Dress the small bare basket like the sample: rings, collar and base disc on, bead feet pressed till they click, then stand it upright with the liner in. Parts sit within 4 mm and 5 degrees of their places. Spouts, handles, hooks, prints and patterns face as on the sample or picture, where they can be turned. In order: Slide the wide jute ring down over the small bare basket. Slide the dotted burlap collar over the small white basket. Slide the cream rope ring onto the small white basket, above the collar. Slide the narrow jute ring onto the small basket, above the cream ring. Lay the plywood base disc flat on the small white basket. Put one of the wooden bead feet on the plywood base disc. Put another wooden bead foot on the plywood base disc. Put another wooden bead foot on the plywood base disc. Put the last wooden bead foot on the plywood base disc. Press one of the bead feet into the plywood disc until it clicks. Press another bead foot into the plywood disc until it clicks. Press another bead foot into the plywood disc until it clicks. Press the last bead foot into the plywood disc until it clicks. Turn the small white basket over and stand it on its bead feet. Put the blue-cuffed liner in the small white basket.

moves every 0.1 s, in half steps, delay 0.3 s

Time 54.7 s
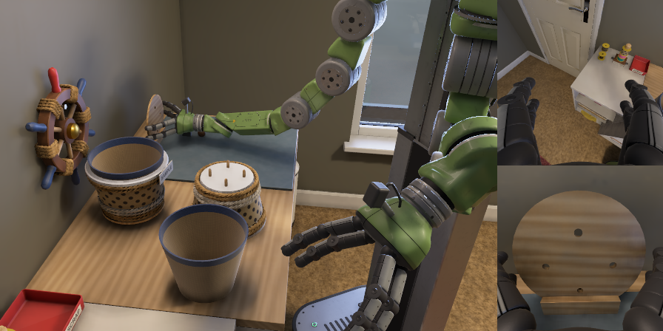C531 R419678617401500514514500599126t518399627i518602629m482602629r482398629e541646572 L524607354427562470462500592126t518574647i518426647m482426647r482574647e594615429

Rt500512509i500487508m500487508r500513508
R501494501t500512509i500487508m500487508r500513508
R501494501t500512509i500492505m500488508r500504503
R501494501t500501500i500498501m500497501
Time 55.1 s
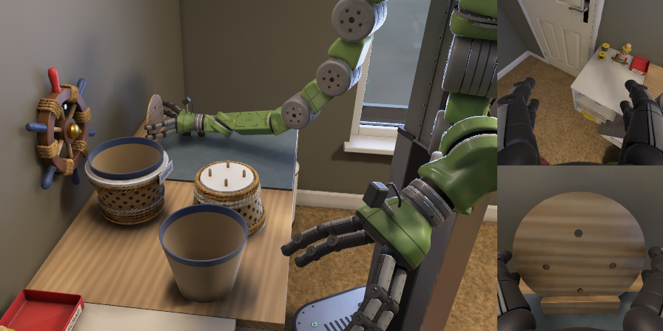C531 R419678617401500514514500599126t518404632i518596633m482596633r482404633e542646572 L524607354427562470462500592126t518574647i518426647m482426647r482574647e594615429

R501494501t500503501i500493504m500493504r500507504
R500492500t500506502i500489506m500488506r500512506
R501484499
R501472499
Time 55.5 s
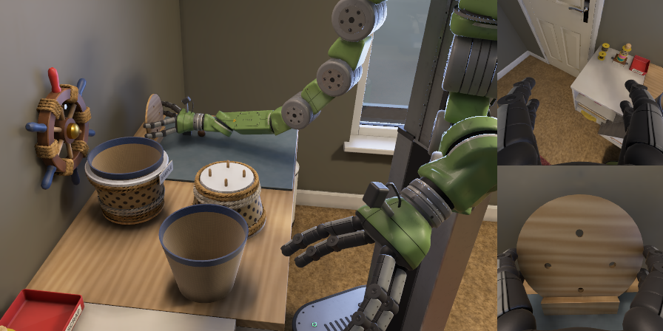C531 R419677618401500514514500599126t519409636i518592635m482592635r482408635e542646572 L524607354427562470462500592126t518574647i518426647m482426647r482574647e594615429

R503450500
R503428497
R505412477504494496500
R508406453509490490500
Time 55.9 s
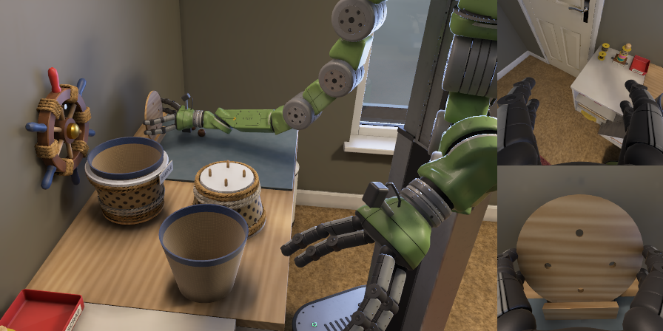C531 R419673617401500514514500599126t519410636i518591636m482591635r482409635e543646571 L523607354427562470462500592126t518574647i518426647m482426647r482574647e594615429

R511418429513484485500
R511430410516480482500
R511438405519478479500
R510440403517478478500
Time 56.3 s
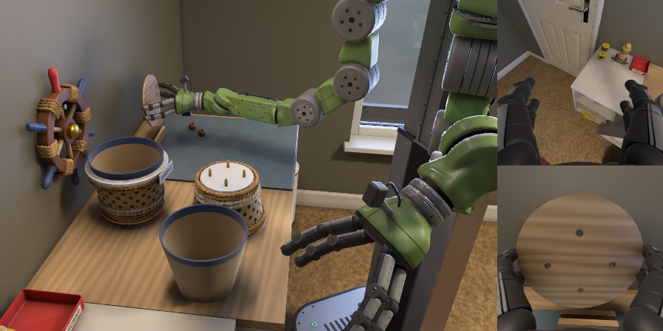C531 R420656611401505509509495599126t519410635i518591636m482591636r482409635e548642568 L523607354427562470462500592126t518574647i518426647m482426647r482574647e594615429

R510442403517478478500
R509442400520476478500
R509440400520476478500
R511440402517476478500e494476489 Le500498500
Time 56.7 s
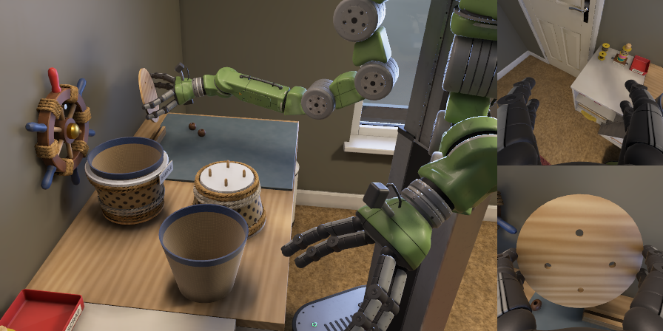C531 R423644590402520496492482598126t519410635i518591636m482591636r482409635e554633562 L524607354427562470462500592126t518574647i518426647m482426647r482574647e594615429

R511440402517476478500
R511444402519476476500
R515450397519476476500
R523462394519476476500
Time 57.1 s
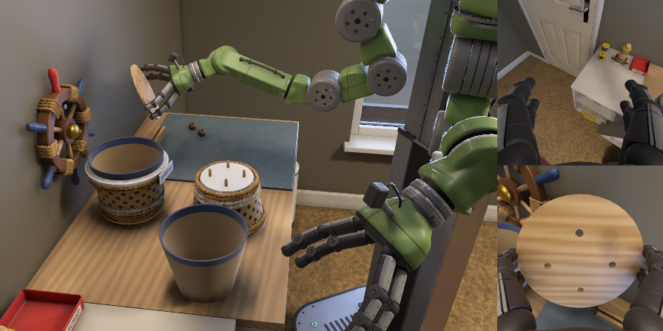C531 R425632569408536485473471592126t519410635i518591636m482591636r482409635e556625559 L524607354427562470462500592126t518574647i518426647m482426647r482574647e594615429

R532478394519476476500
R539490398519476476500
R546504399519476476500
R550514400517478478500
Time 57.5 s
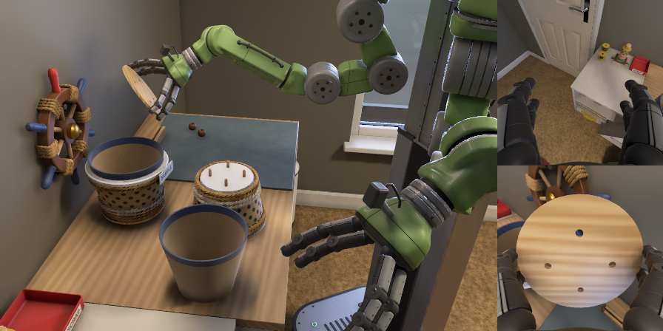C531 R429624547419554477454465581126t519410635i518591636m482591636r482409635e553618556 L523607354427562470462500592126t518574647i518426647m482426647r482574647e594614429

R552522401517478478500
R552524401516476477500
R552524404517476475500
R552524404519476476500
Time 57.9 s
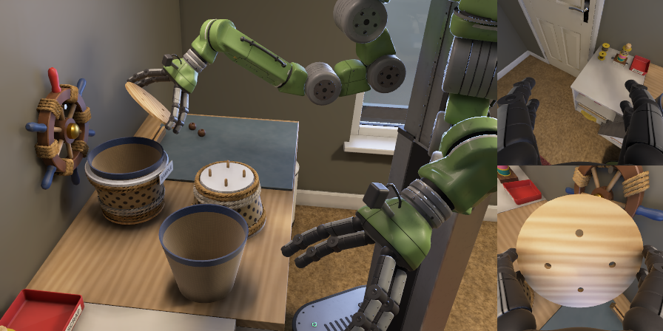C531 R440626525432569474437463568126t519410635i518591636m482591636r482409635e551617552 L524607354427562470462500592126t518574647i518426647m482426647r482574647e594614429

R552524401519476476500
R552522401517476475500
R553522403516478477500
R554522405517478478500
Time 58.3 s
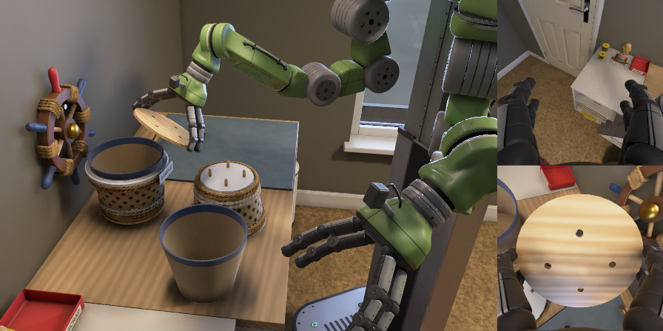C531 R451631505449582475421467551126t519410635i518591636m482591636r482409635e548615546 L524607354427562470462500592126t518574647i518426647m482426647r482574647e594614429

R551522408517478478500
R547518413516480479500
R536516433511486485500
R526510456507490490500t499505503i500491505r500512506
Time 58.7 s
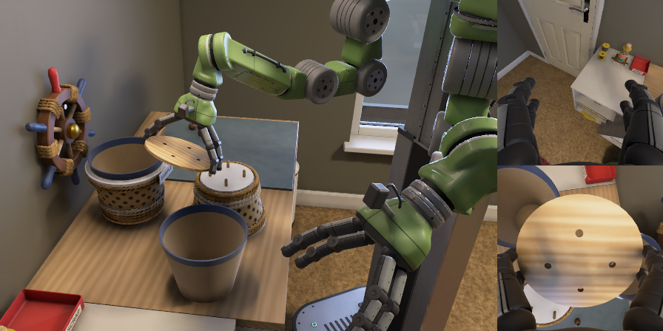C531 R463637484467592481409475533126t519410635i518591636m482591636r482409635e544609537 L524607354427562470462500592126t518574647i518426647m482426647r482574647e594615429

R515504481
hold
hold
hold
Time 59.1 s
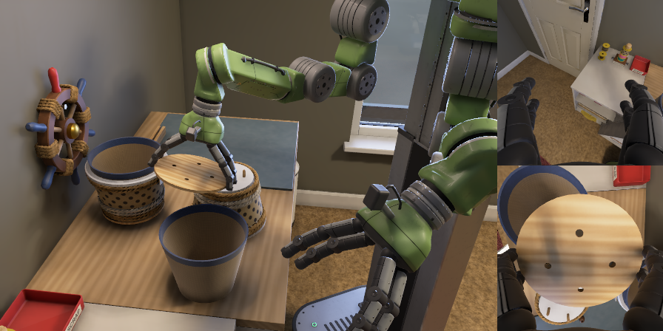C531 R470640471478597486404482523126t519410635i518591636m482591636r482409635e540604528 L524607354427562470462500592126t518574647i518426647m482426647r482574647e594615429

hold
hold
hold
R502500504
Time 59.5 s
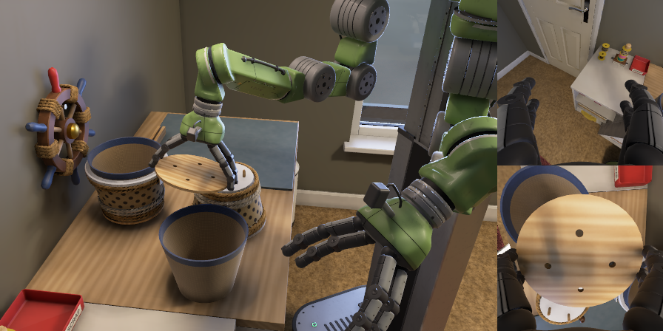C531 R470640471479597486404482523126t518410635i518591636m482591636r482409635e540604527 L524607354427562470462500592126t518574647i518426647m482426647r482574647e594614429

hold
hold
hold
R500498503
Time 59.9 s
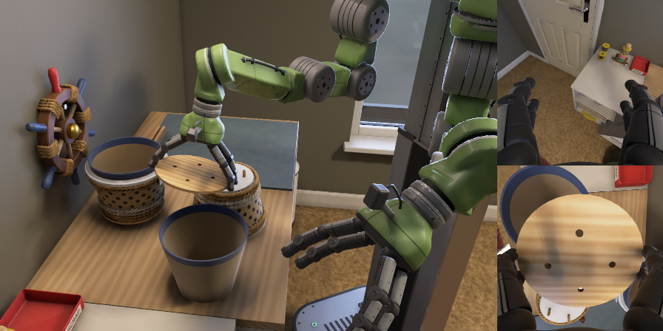C531 R470640471479597486404482523126t518410635i518591636m482591636r482409635e540604527 L524607354427562470462500592126t518574647i518426647m482426647r482574647e594614429

B499497500
B494490500
B487479499
B479468499
B474458499
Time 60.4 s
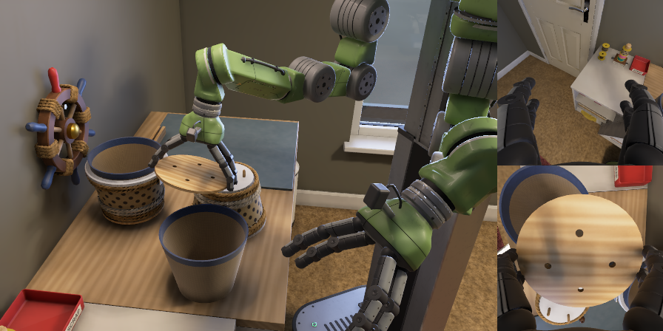C531 R470640471479597486404482523126t518410635i518591636m482591636r482409635e540604528 L524607354427562470462500592126t518574647i518426647m482426647r482574647e594614430

R505494515 B469451499
B467446498
B466445498
B467445498
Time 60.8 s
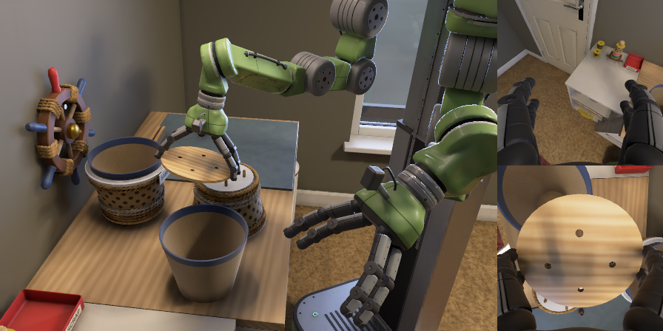C531 R472641485479597486404482523126t518410635i518591636m482591636r482409635e543604543 L526607368427562470462500593126t518574647i518426647m482426647r482574647e597614444

B468449499
B472455499
B477463499
B483472499
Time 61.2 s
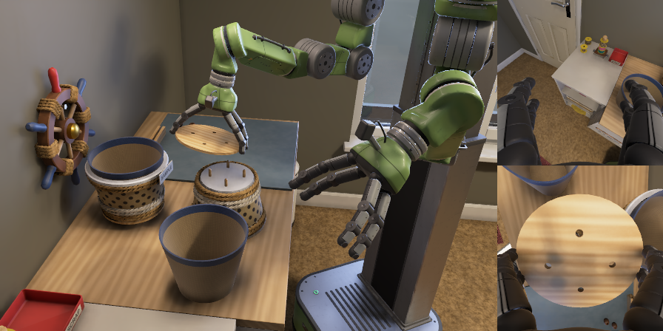C531 R476640514478597485404482523126t518410635i518591636m482591636r482409635e547604569 L529607396427562471463500593126t518574647i518426647m482426647r482574647e601614471

B489483499
hold
hold
Ri500492504m500488506r500513507
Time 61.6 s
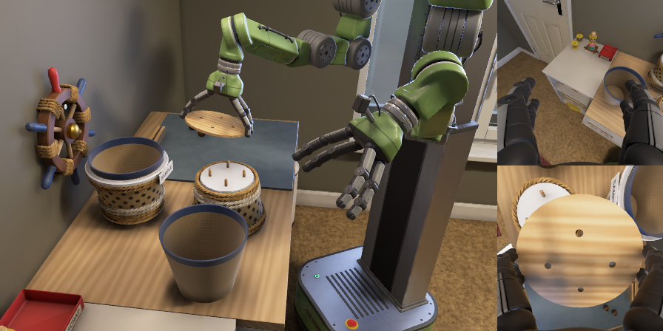C531 R480640534478596485404482524126t518410635i518591636m482591636r482409635e550604588 L532606416427561470463500593126t518574647i518426647m482426647r482574647e604615490

hold
hold
hold
hold
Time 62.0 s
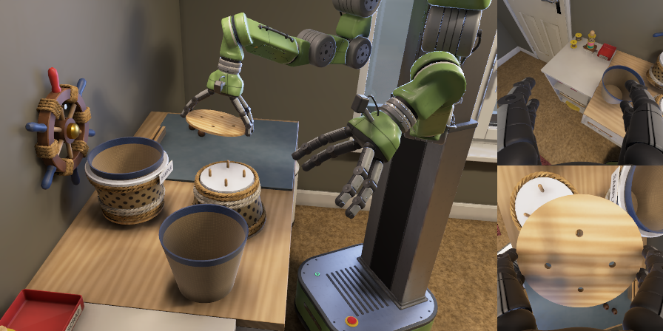C531 R480641534478597486404482524126t518410635i518591636m482591636r482409635e550604590 L532608416427562471463500593126t518574647i518426647m482426647r482574647e604614491

hold
hold
hold
R505504491501498499500
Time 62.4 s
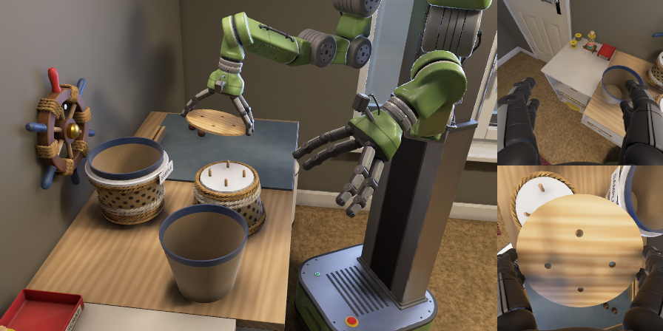C531 R480640536478597486405482524126t518409635i518591636m482591636r482409635e551604591 L533607418427561471463500593126t518574647i518426647m482426647r482574647e604615492

R508510483504496496500e489502482
R512522463505492491500e479504467 Le499500499
R516532444509488487500e474496455
R519542431512486484500e470484443
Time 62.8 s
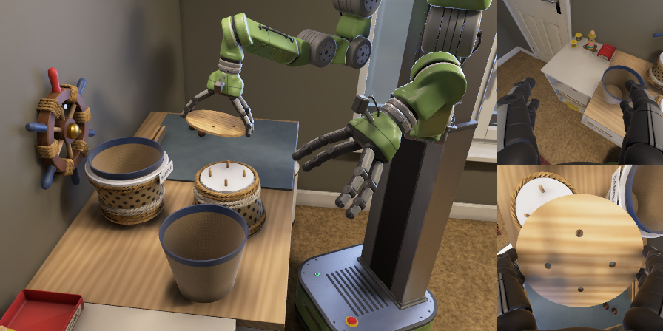C531 R480641534479597486404482523126t518410635i518591636m482591636r482409635e550604590 L532607417427562471463500593126t518574647i518426647m482426647r482574647e604614492

R519544425512484484500e469480436
R521544427511484485500
R519538434509486487500
R515526454507490490500
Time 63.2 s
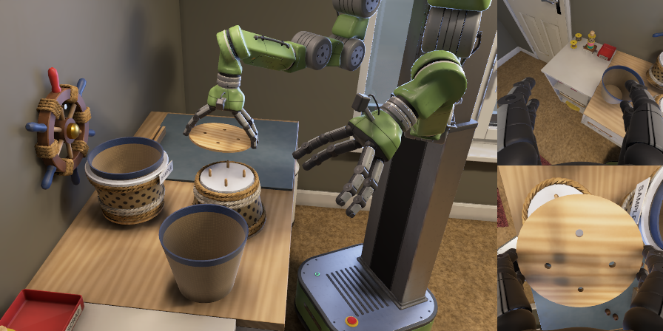C531 R483648523489599492402490515126t518410635i518591636m482591636r482409635e545603581 L533607417427562471463500593126t518574647i518426647m482426647r482574647e604614492

R510514474504494496500
R507506490
hold
hold
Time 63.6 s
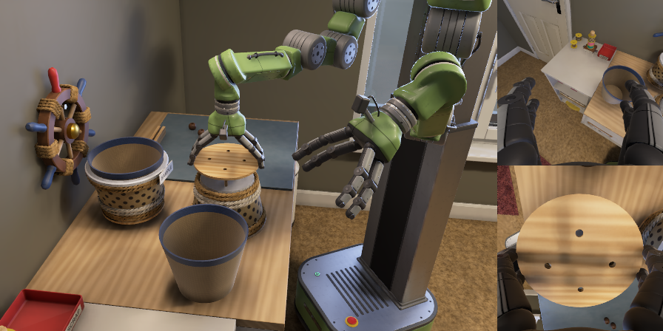C531 R487656509499600500400499504126t518410635i518591636m482591636r482409635e539598568 L532607417427562471463500593126t518574647i518426647m482426647r482574647e604614492

R500498503499500499500
R500498503
hold
hold
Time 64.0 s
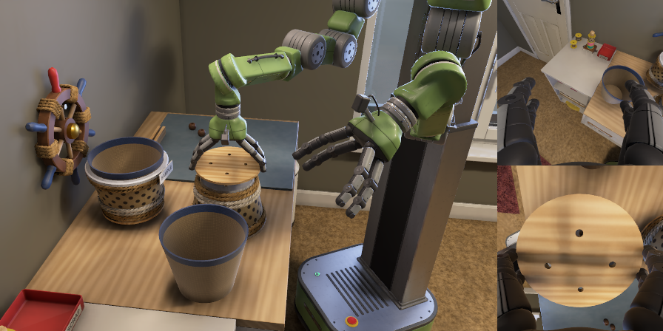C531 R488657508499600500400499503126t518410635i518591636m482591636r482409635e539598566 L533607417427562471463500593126t518574647i518426647m482426647r482574647e604614492

hold
R503496506
hold
hold
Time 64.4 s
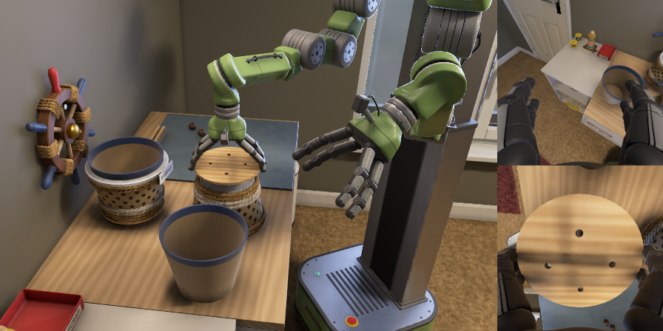C531 R488657508500600500400500503126t518410635i518591636m482591636r482409635e539597566 L532607417427562471463500593126t518574647i518426647m482426647r482574647e604614492

hold
R500504508499500501500
R498512514496498502500
R498518514
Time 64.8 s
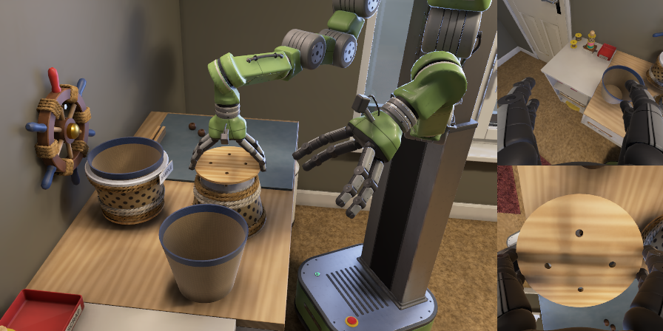C531 R488657508500600500400500503126t518410635i518591636m482591636r482409635e539597567 L533607417427562471463500593126t518574647i518426647m482426647r482574647e604614492

R500520508
R500522506t500504502i500491505
R502524504
R503522503
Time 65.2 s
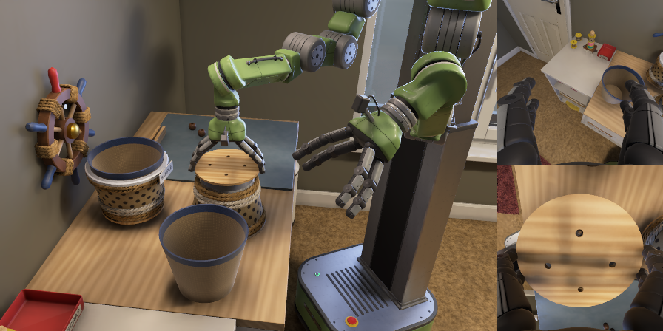C531 R487660510500600498400500502126t518410635i518591636m482591636r482409635e540600569 L533607417427562471463500593126t518574647i518426647m482426647r482574647e604614492

R503518503
R500510503
Re500528500
R502498504
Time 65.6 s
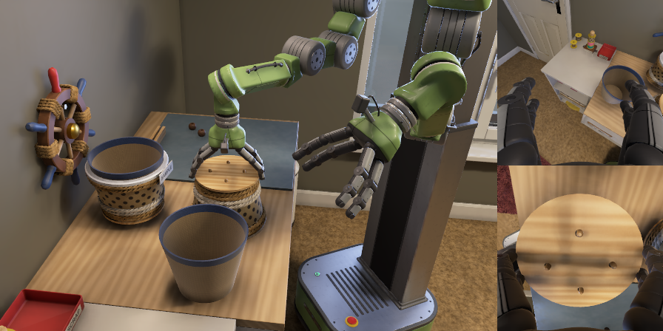C531 R487665510500600498400500502126t519409635i518591636m482591636r482409635e540603569 L532607417427562471463500593126t518574647i518426647m482426647r482574647e604614492

R503498503
Rt500503502i500493504m500491505r500510506e500512500
R503500503t500501501i500498501m500497502r500503502
Rt500499500i500501500m500501500r500500499
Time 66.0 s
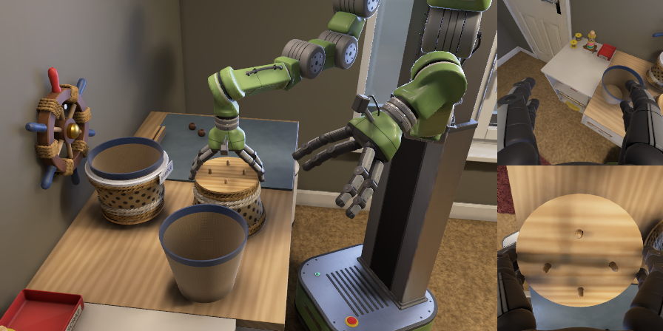C531 R487666510500600498400500502126t519409635i518591636m482591636r482409635e540605569 L532607417427562471463500593126t518574647i518426647m482426647r482574647e604614492

R500502503t500499499i500502499m500501499r500499499
Rt500498498i500502499m500502499r500498499
R502492504t500497497i500502498m500502498r500497498
R503482503t500494495i500507496m500507496r500493496
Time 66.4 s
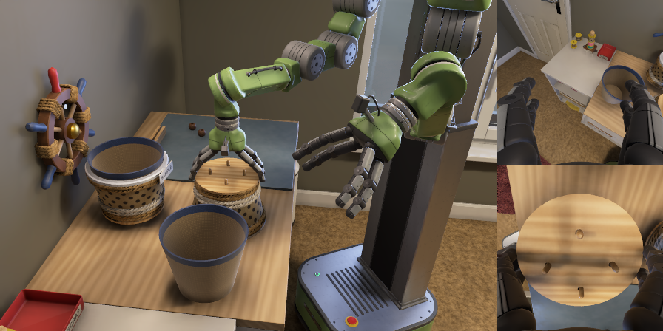C531 R487667510500600498400500502126t519408635i518592635m482592635r482408635e540606569 L532607417427562471463500593126t518574647i518426647m482426647r482574647e604614492

R503464503t500493494i500509494m500509494r500491495
R502452504e497484497 Le499498499
R502454504
R500464503
